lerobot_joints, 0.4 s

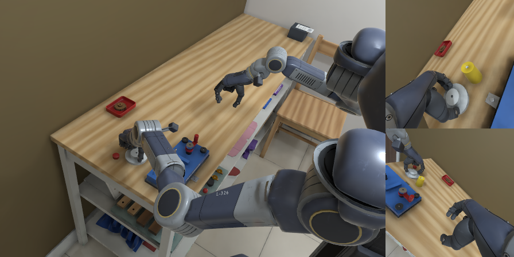R joints 104 54 -95 117 51 -66 7, 398 -346 174, 0 0 -100, 100 8 0, 45, tips 15 17 124, 24 77 125, 6 77 125, -10 40 66, -22 39 59. L joints -1 51 -65 44 40 -40 10, 606 -62 26, 1 0 -100, -82 58 0, 51, tips 15 -14 124, 23 -80 125, 6 -80 125, -10 -40 66, -21 -39 59. Torso joints 663. Base. Camera 212 556 820, 24 -71 -66, -89 -43 15
{"right_j1.pos": 103.9, "right_j2.pos": 53.9, "right_j3.pos": -94.6, "right_j4.pos": 117.5, "right_j5.pos": 51.1, "right_j6.pos": -65.6, "right_j7.pos": 7.2, "right_grip.pos": 47, "right_thumb_x.pos": 15.2, "right_thumb_y.pos": 17.1, "right_thumb_z.pos": 124.4, "right_index_x.pos": 24.0, "right_index_y.pos": 77.0, "right_index_z.pos": 125.4, "right_middle_x.pos": 5.8, "right_middle_y.pos": 76.7, "right_middle_z.pos": 125.1, "right_ring_x.pos": -9.6, "right_ring_y.pos": 40.4, "right_ring_z.pos": 65.9, "right_little_x.pos": -21.5, "right_little_y.pos": 39.4, "right_little_z.pos": 59.1, "left_j1.pos": -1.2, "left_j2.pos": 50.8, "left_j3.pos": -64.7, "left_j4.pos": 44.3, "left_j5.pos": 39.7, "left_j6.pos": -40.2, "left_j7.pos": 9.6, "left_grip.pos": 53, "left_thumb_x.pos": 15.3, "left_thumb_y.pos": -14.1, "left_thumb_z.pos": 124.2, "left_index_x.pos": 23.5, "left_index_y.pos": -79.5, "left_index_z.pos": 125.1, "left_middle_x.pos": 6.3, "left_middle_y.pos": -80.0, "left_middle_z.pos": 125.0, "left_ring_x.pos": -10.1, "left_ring_y.pos": -39.9, "left_ring_z.pos": 66.0, "left_little_x.pos": -21.0, "left_little_y.pos": -39.4, "left_little_z.pos": 59.3, "t1.pos": 662.6, "forward.pos": 0.0, "left.pos": 0.0, "turn_left.pos": 0.0}

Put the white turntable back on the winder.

{"right_j1.pos": 103.9, "right_j2.pos": 53.9, "right_j3.pos": -94.6, "right_j4.pos": 117.5, "right_j5.pos": 51.1, "right_j6.pos": -65.6, "right_j7.pos": 7.2, "right_grip.pos": 47, "right_thumb_x.pos": 15.0, "right_thumb_y.pos": 17.2, "right_thumb_z.pos": 124.4, "right_index_x.pos": 24.0, "right_index_y.pos": 77.7, "right_index_z.pos": 125.6, "right_middle_x.pos": 5.8, "right_middle_y.pos": 76.6, "right_middle_z.pos": 125.0, "right_ring_x.pos": -9.7, "right_ring_y.pos": 40.6, "right_ring_z.pos": 66.0, "right_little_x.pos": -21.3, "right_little_y.pos": 39.4, "right_little_z.pos": 58.8, "left_j1.pos": -1.0, "left_j2.pos": 50.7, "left_j3.pos": -64.7, "left_j4.pos": 44.5, "left_j5.pos": 39.7, "left_j6.pos": -40.3, "left_j7.pos": 9.5, "left_grip.pos": 42, "left_thumb_x.pos": 15.3, "left_thumb_y.pos": -20.1, "left_thumb_z.pos": 124.2, "left_index_x.pos": 23.5, "left_index_y.pos": -74.5, "left_index_z.pos": 125.1, "left_middle_x.pos": 6.3, "left_middle_y.pos": -75.0, "left_middle_z.pos": 125.0, "left_ring_x.pos": -10.4, "left_ring_y.pos": -40.0, "left_ring_z.pos": 65.6, "left_little_x.pos": -20.6, "left_little_y.pos": -39.4, "left_little_z.pos": 59.3, "t1.pos": 662.6, "forward.pos": 0.0, "left.pos": 0.1, "turn_left.pos": 0.0}
